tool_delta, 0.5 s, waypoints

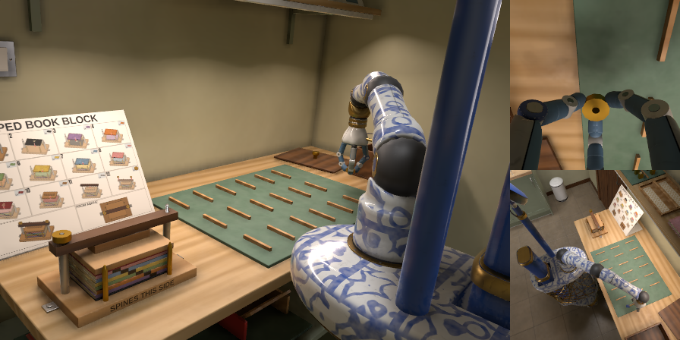R 363 429 1428, 0 100 0, -96 0 -28, 26, tips 0 -21 146, 19 11 146, -17 10 146. Base. Camera 508, 2 31 95, 100 -8 0

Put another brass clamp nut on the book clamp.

R598662467500500436485t500512495i484493492m514489492 B500500500
